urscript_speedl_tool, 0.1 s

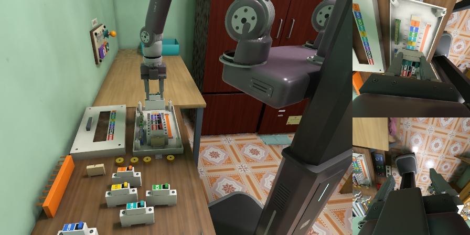R 338 132 1031, 0 100 0, 89 0 46, 94. L -80 351 756, 1 100 -1, 99 -1 12, 44. Base. Camera 502, 1 52 86, 100 -2 0

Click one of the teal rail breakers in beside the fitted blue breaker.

speedl(in_tool([0.001, -0.005, 0.000, 0.00, 0.00, 0.00]), a=5) # right
rq_move(0) # right
speedl(in_tool([-0.001, -0.001, 0.140, 0.00, 0.00, 0.00]), a=5) # left
rq_move(162) # left
set_base([0.000, 0.000, 0.00])
